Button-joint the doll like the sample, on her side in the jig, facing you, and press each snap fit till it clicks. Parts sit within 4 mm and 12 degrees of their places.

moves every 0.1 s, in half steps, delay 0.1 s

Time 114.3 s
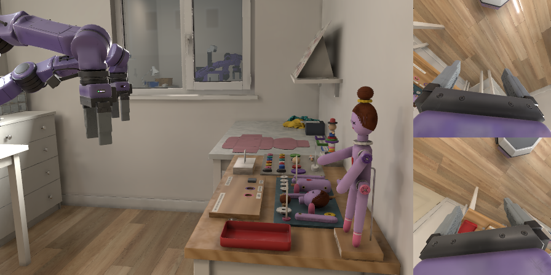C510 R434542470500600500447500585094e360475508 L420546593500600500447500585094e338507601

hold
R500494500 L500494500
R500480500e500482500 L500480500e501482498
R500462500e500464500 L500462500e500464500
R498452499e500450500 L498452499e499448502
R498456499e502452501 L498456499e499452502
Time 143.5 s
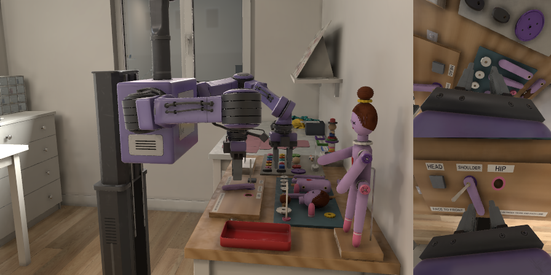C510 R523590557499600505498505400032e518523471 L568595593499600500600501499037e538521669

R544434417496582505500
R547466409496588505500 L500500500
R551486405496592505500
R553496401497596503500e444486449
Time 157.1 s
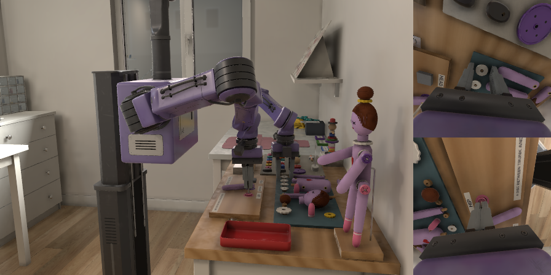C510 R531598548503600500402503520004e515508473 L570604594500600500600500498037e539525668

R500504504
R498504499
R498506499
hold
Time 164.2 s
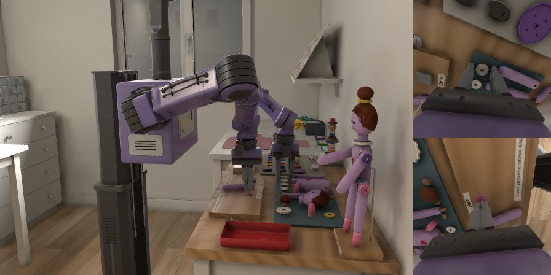C510 R531599548503600497402504519004e517507476 L570604593500600500600500498037e539525668

R501500503500500500500
hold
hold
hold
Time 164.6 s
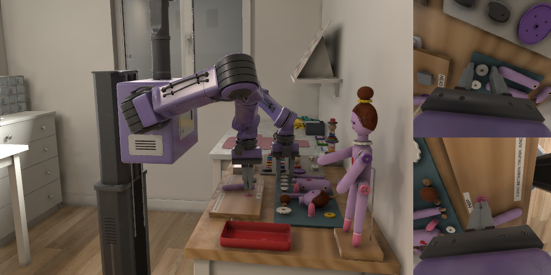C510 R531599548503600496402504519004e517506477 L570604594500600500600500498037e539525668

hold
hold
R499504502504500502500
R499508502505500502500
R498514504509502504500
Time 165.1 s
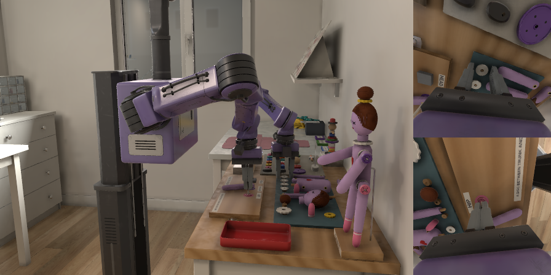C510 R531599548503600496402504519004e517506476 L570604594500600500600500498037e539525668

R498518504509502504500
R498522504509502504500
R498522505
R498524505
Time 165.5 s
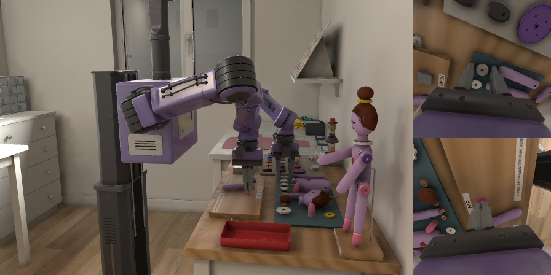C510 R531600548501600500402501519004e516508474 L569604594500600500600500498037e539525668

hold
hold
R498518505
R498514505
R498508505
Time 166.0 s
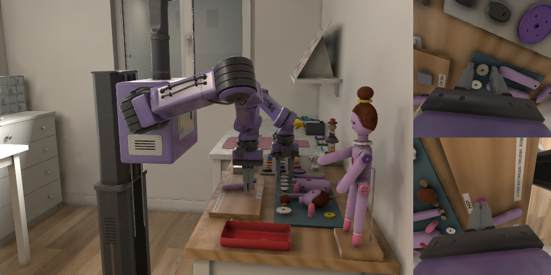C510 R531600548501600500402501520004e516508474 L569604594500600500600500498037e539525668

R498504505504500502500
R498500505
hold
hold
hold
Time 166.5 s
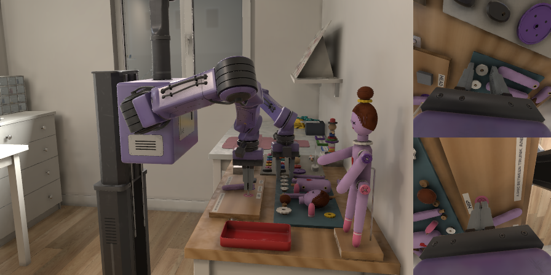C510 R531600548501600501402501520004e516508474 L570604594500600500600500498037e539525668

hold
hold
R498498505
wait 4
R499500502500500500500
hold
hold
hold
R500500500
hold
hold
hold
R500500500500500500523 L500500500500500500463
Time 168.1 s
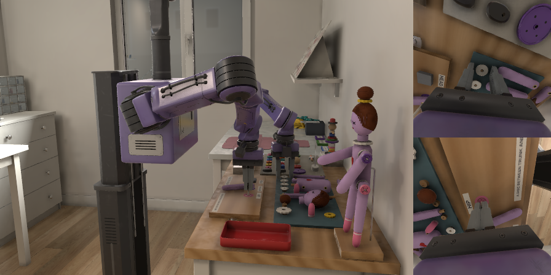C510 R531600548501600500402501520004e516508474 L570604594500600500600500498037e539525668

hold
hold
hold
R500498500 L500498500
R497490501502500501500 L500490500
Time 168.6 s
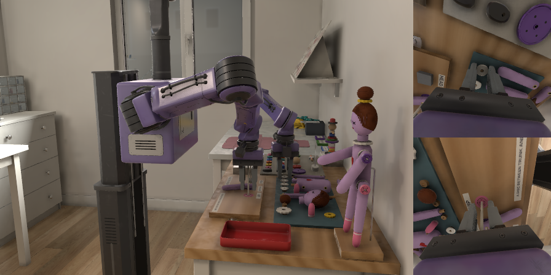C510 R531600548501600500402501520027e516508474 L570604594500600500600500498026e539525668

R494480495504504502500 L497476497500502500500
R487468475502510501500 L491448491500506500500
R488462449502516501500 L482422486500512500500
R502466418500522500500e442486428 L473398477500520500500e494458499
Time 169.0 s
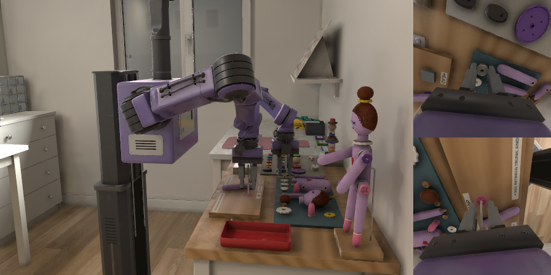C510 R530597547500600502402500522027e514506471 L569601593500600500600500496026e539523669

R524478397499526502500e437500421 L462390468500528500500e497456492
R553490392497528501500e443512431 L450400456502536501500e504458482
R581494398497526501500e457516450 L439422444502546501500e514462469
R602496410497520501500e478518471 L424452431502558501500e522474455
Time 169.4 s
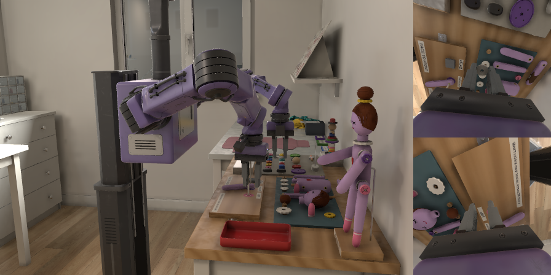C510 R533592531500600502407500536027e503504458 L563582588501600500598499481026e538515668

R615496418497516501500e498516490 L411476421499568502500
R622496427498514499500e512516503 L402490415499572502500
R624496433498512499500e522514514 L400496414499572502500
R610500444499510497500e527518519 L410496422499566502500
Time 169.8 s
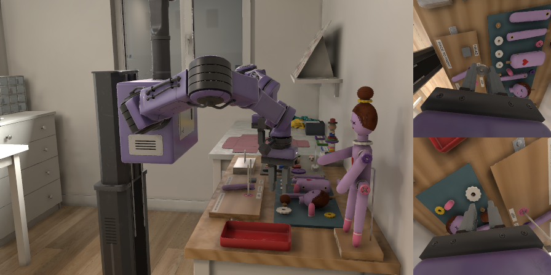C510 R553591515500600501412499547027e501508455 L548575575501600500583500445026e543512658

R592504456499508497500e527520519 L424498435499556502500
R561510472e520516513 L449502457497538501500
R533510486 L471506476498520499500
R512508497 L489506491498508499500
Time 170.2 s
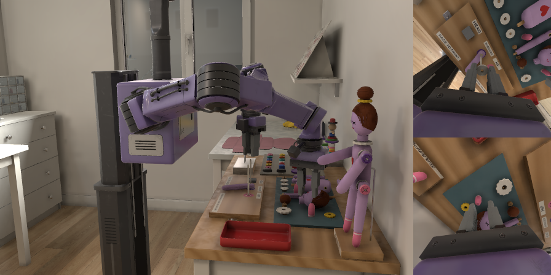C510 R570592506500600501414500552027e505511458 L534575563500600500558500419026e547511645

R504504502500500500500
hold
R500500500
hold
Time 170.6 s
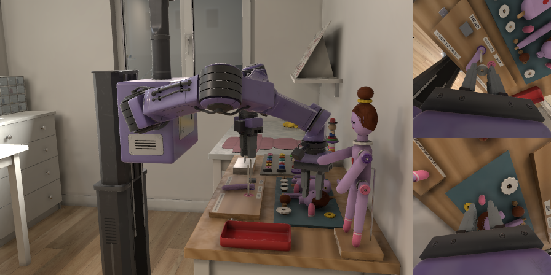C510 R571593506500600501414500552027e506512458 L532576561500600500555499417026e548511644

R500502500 L501500503
R500512500 L506502507
R500528500 L510506513499500502500
R500546500 L513508515
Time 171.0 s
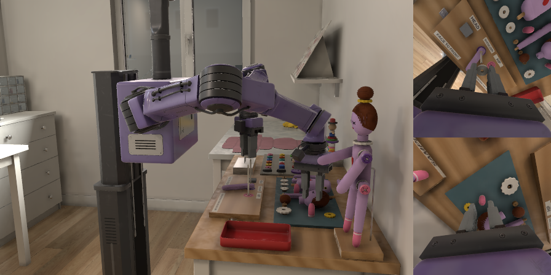C510 R571594506500600501414500552027e506512458 L533576562500600499556499417026e548511644

R500558500 L511510514
R500550500 L508510508
R500532500e504520500 L501512503
R498514499 L500516500
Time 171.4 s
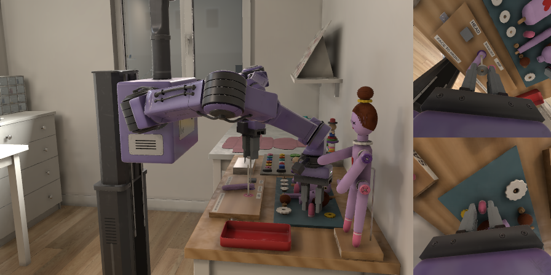C510 R571603506500600501414500552027e508515459 L535578564499600499556500417026e547513647

L497522501
L497536501
L497548501
L500562500e509540495
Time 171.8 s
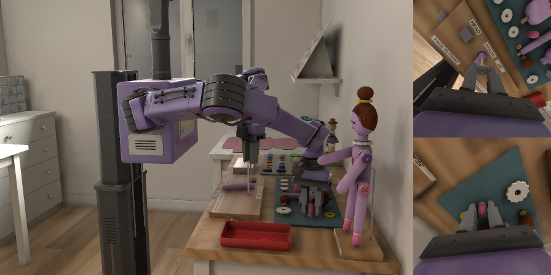C510 R571604506500600501414500552027e508517459 L534583564499600499556500417026e548515647

L500566500e508542492
L500570500e507544494
L500562500e505540494
L500546500
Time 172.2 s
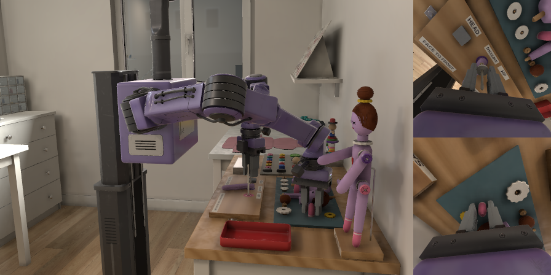C510 R571604506500600501414500552027e508517459 L535595564499600500555500417026e549522646

L500528500
hold
hold
hold
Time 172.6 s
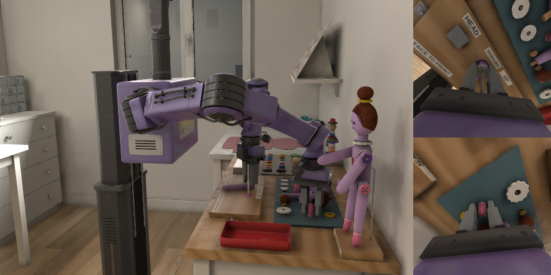C510 R571604506500600501414500552027e508517459 L535600564500600499555500417026e550526645

L500500500500500500511
hold
hold
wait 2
L504492502500502500500
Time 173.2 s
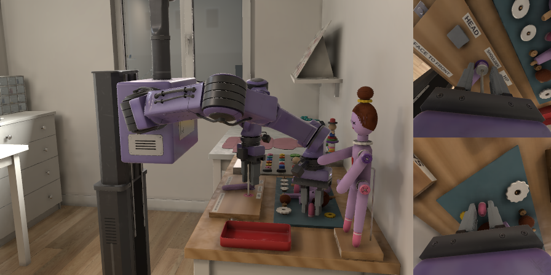C510 R571604506500600501414500552027e508517459 L535600564500600499555500417037e550526645

L511482505500506500500
L536468514500516500500
L566462519500528500500e490496533
L601468514500544500500e492506527
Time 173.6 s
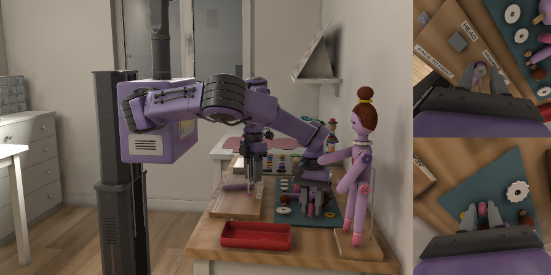C510 R571604506500600501414500552027e508517459 L538596566500600499550500414037e549525647

L624478503500556500500e499520508
L630490475501562498500e510520467
L622496443501562498500e519526432
R500500500 L601500407501556498500e523524399
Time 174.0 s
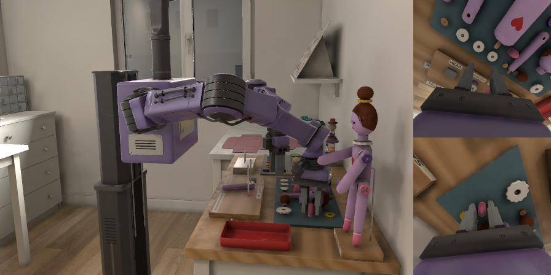C510 R571604506500600501414500552027e508517459 L560592565499600500519500402037e549527649

L578502388501548498500e518522381
L555514391499536497500e509524386
L536524409499526497500e501528404
L522528442499516497500
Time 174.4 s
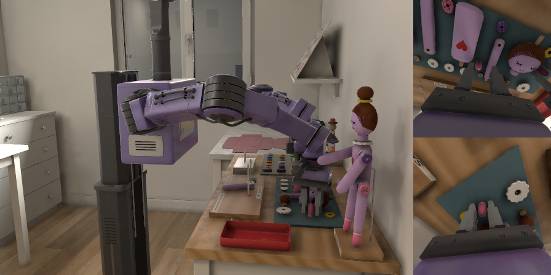C510 R571604506500600501414500552027e508517459 L573593546499600501491500400037e552531629

L509526471
L502518490
hold
hold
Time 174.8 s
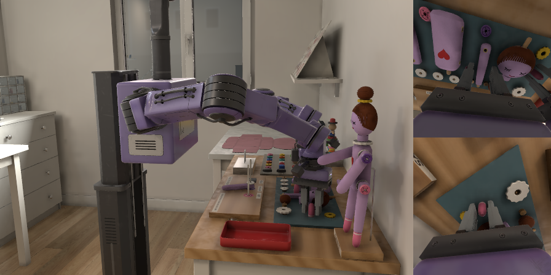C510 R571604506500600501414500552027e508517459 L575597541500600500486500401037e552535621

hold
hold
L500500500500500500492
hold
hold
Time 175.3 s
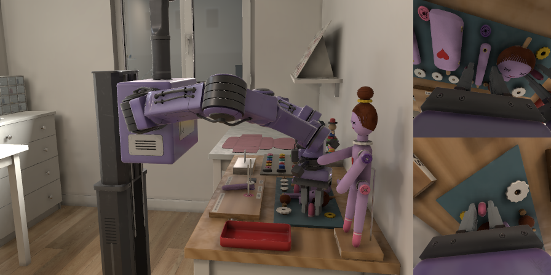C510 R571604506500600501414500552027e508517459 L575598541500600500486500401030e552535621

hold
L500502500
L500510500
L498520499
L498534499
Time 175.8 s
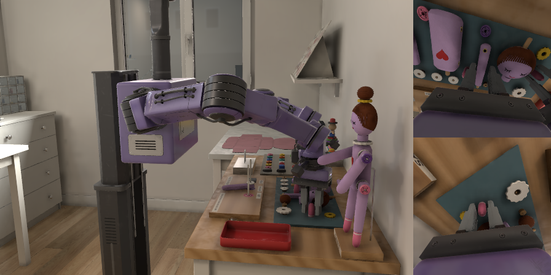C510 R571604506500600501414500552027e508517459 L575599541500600500486500401029e552535621

L500542500
L500536500
L500524500
L500510500
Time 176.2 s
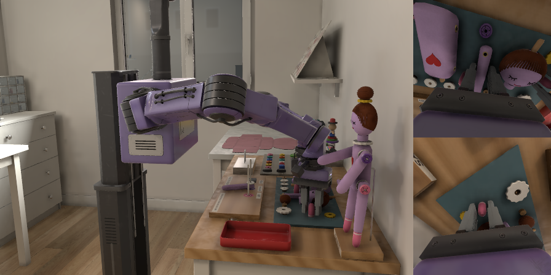C510 R571604506500600501414500552027e508517459 L575605541500600500486500401029e551538620

hold
hold
R500500500498500499473 L499500502498500499471
hold
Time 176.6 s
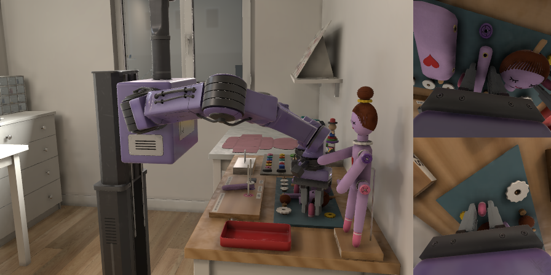C510 R571604506500600501414500552022e508517459 L575606541500600500486500401027e551538620

L500500500500500500500
hold
hold
R500492500502500501500 L500492500e500504500
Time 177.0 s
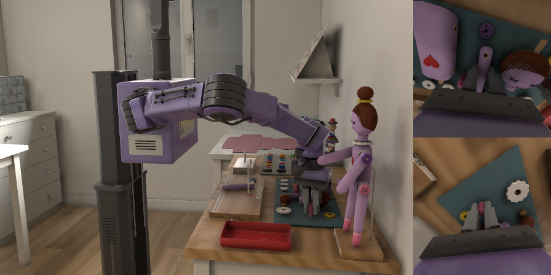C510 R571604506501600500414501552016e509517459 L575606541500600500486500401022e551538620

R499482502 L497482501499498502500
R494454508508500497500 L495464502496488509500
R485424519517502492500 L488442503492474518500
R475394532528504486500e441472452 L480426506488458532500
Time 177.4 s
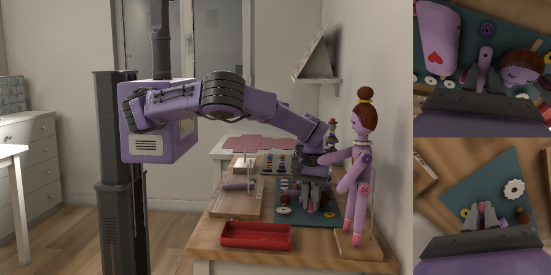C510 R571599507502600503414500552016e508516459 L575602541497600499490498401022e552538621

R465374544539506480500e420478438 L471416507485444544500
R459360552547506479500e412488437 L467412509486436555500
R458354556551506479500 L465410509488432560500
R457352557553504480500 L467408509495432566500e500484535
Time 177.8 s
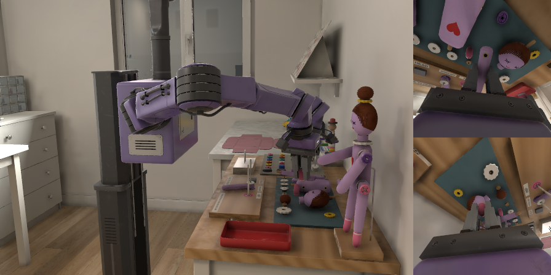C510 R565577514514596526416498554016e495511449 L570587542473595485525492404022e552533627

R458352556554504478500 L467406509499436570500
R458360554551504479500e428512466 L469408510503440571500
R464376552546504481500 L470412508508446569500
R474410543536502488500 L477426507509458559500
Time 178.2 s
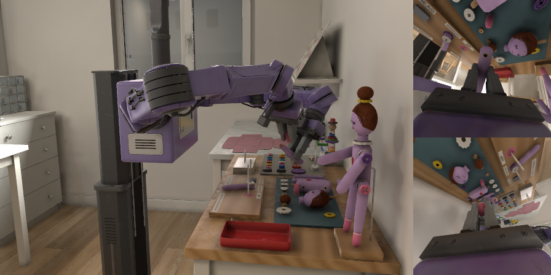C510 R557551524527580553417492555016e480511441 L564571544446578468561510421022e552529633

R487448534524500491500 L484448506507472543500
R496480520512500497500 L492472503505486524500
R500496509 L497488501501494512500
hold
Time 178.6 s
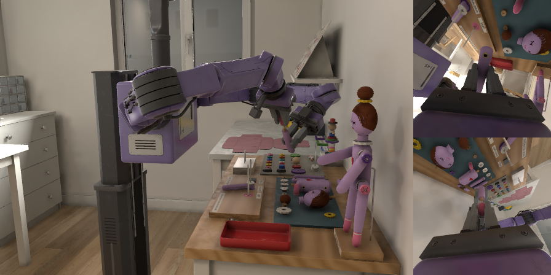C510 R555542530531571563417488554016e475512439 L561562545434565461568529433022e552527636

hold
hold
R501506503
R504512506
R505516509
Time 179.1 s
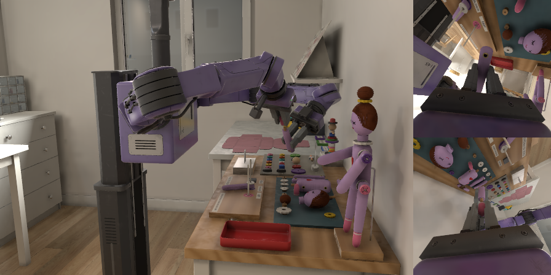C510 R555542530531571564417488554016e475512439 L561562545434564461568530433022e552527636

R505514509
R503512508
R503510508
R503510508
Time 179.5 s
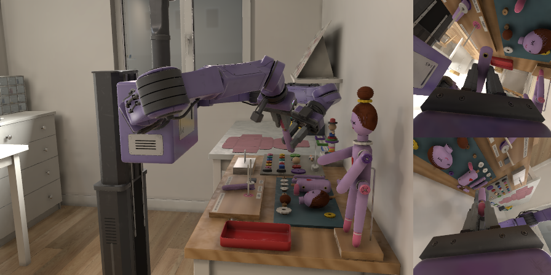C510 R556545532531571564417488554016e477512439 L561562545434564461568530433022e552527636

R505508509
hold
R501502503
hold
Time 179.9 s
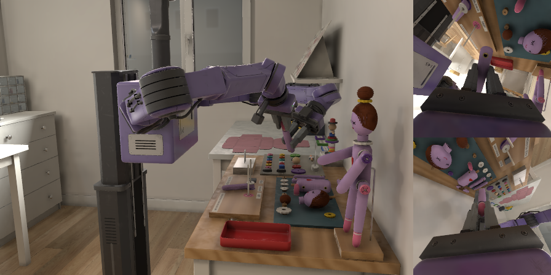C510 R556546533531571563417488554016e478512440 L561562545434564461568530433022e552527636

hold
R502506505
R506512511
R508518517
R508520517
R508520517
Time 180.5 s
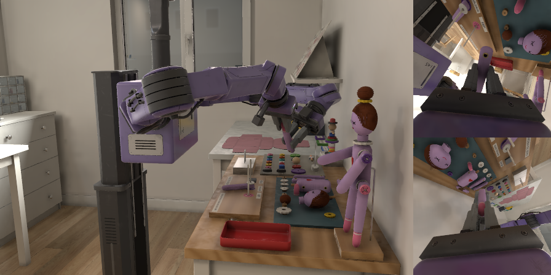C510 R557548534531571563417488554016e480512441 L562562545434564461568530433022e552527637

R506520516
R507516514
R503512512
R501506507
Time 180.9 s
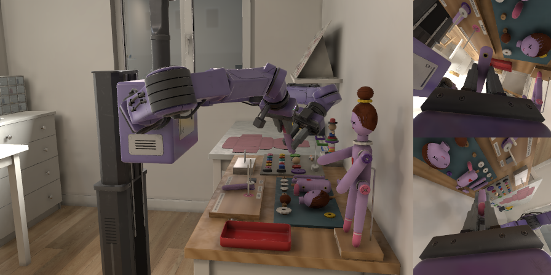C510 R558549535531570564417488554016e481512441 L562563546434565462568530434022e552528637

R497500501
R495494496
R494492493
hold
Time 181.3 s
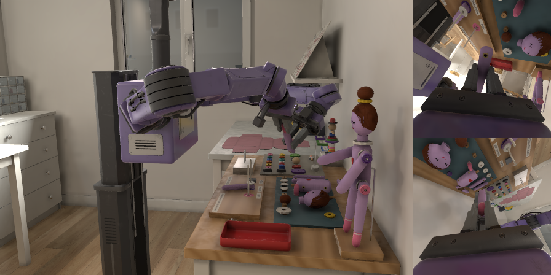C510 R557548535531571563417488554016e480512441 L562563546434565462568530434022e552527637

hold
hold
R500498500
R499496497
hold
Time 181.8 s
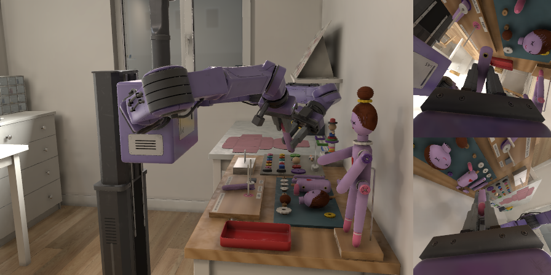C510 R557548534531571563417488554016e479511440 L561562545434564461568530433022e552527636

hold
hold
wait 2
R500498500500500500511
hold
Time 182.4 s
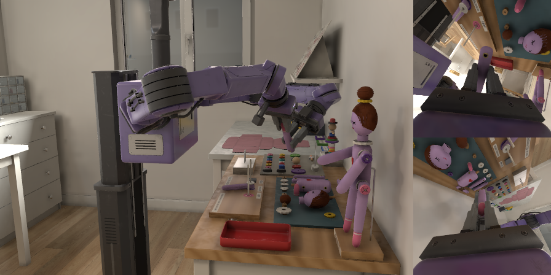C510 R557547534531571563417488554016e479511440 L561562545434564461568530433022e552527636

hold
hold
R497496497
R495490491
R493472486
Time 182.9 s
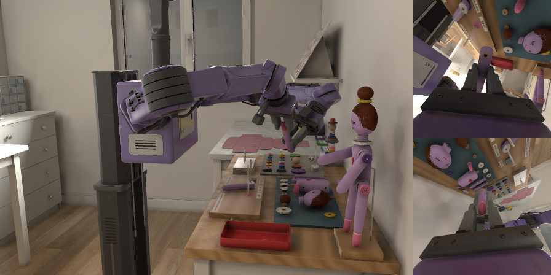C510 R557547534531571563417488554027e479511440 L561562545434564461568530433022e552527636

R496448480
R510438472e494496499 L494502499503500497500
R532444462 L486506496507498494500
R549480458 L467512490517496486500
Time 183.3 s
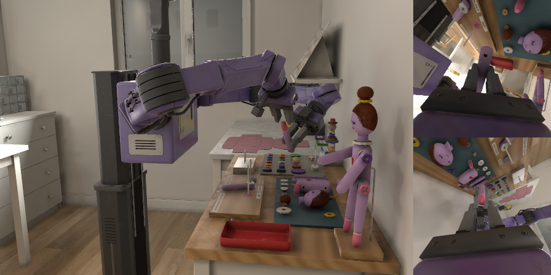C510 R556539530531571563417488554027e477510440 L561562545434564461568530433022e552527636

R556528459 L445520482529492478500
R546576466 L421526476541490468500
R531604474 L407528472548486460500e494432469
R515600485 L401528471550484457500e490422449
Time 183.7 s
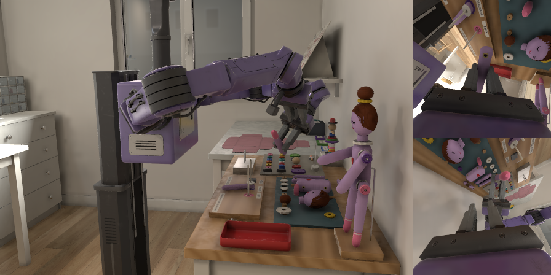C510 R565542523530571563417487554027e480512440 L553565542444577470575531441022e551521636

R508578492 L399528472549482454500e482414426
R503546497 L404530475544482456500e473412413
R503520499500500500500 L416530478538482458500e465420406
L436526482530486467500
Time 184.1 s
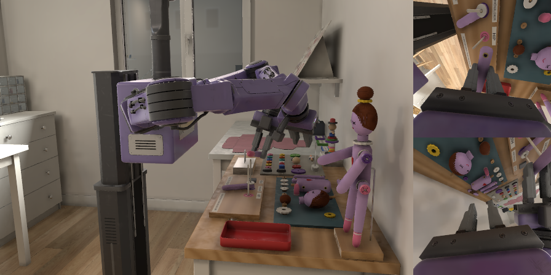C510 R568557521531571563417487554027e481517440 L535571537470595492588524459022e548507624

R500500500 L458522490519490478500
L480514496
L494508499502498496500
hold
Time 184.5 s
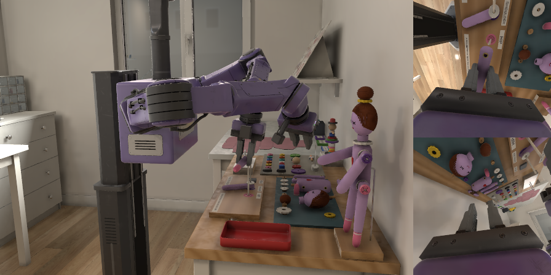C510 R568557521531571564417487554027e481517440 L526575534487599505594514468022e543498612

hold
hold
L502500505
L507504514
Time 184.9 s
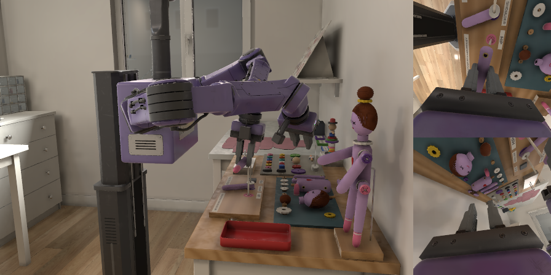C510 R568557521531571564417487554027e481517440 L525575534487599505594514468022e543498612

L509506519502500501500
L511508520
L507510514
L504512506
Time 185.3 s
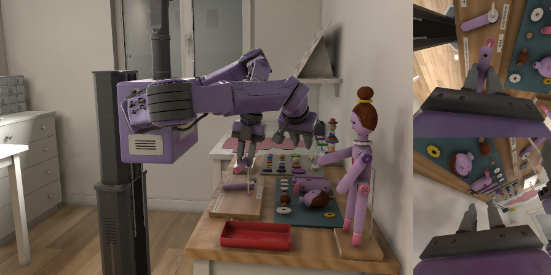C510 R568557521531571563417487554027e481517440 L527576537487599505594514468022e544498614

L500514500
L500518500
L500528500
L502538501e510524493
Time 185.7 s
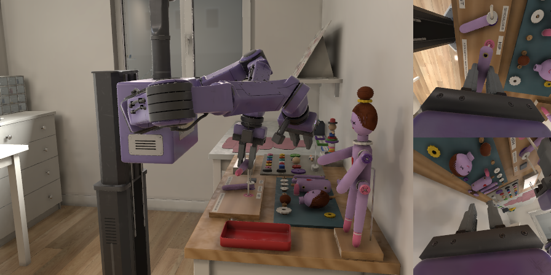C510 R568557521531571564417487554027e481517440 L527579538487599506594515468022e544499614

L500552500e511532490
L500562500e512536488
L500570500e510536487
L500570500e510538487
